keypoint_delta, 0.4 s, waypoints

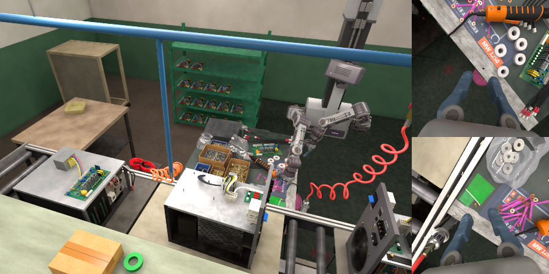R 489 1209 1135, -19 98 -10, -54 -2 84, 26. L 673 1153 1384, -34 94 -8, -33 -4 94, 26. Base. Camera 1323, 1 59 80, 100 -1 0

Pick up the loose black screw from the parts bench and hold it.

R507572482485496494494497499 L490581517491495507472491503
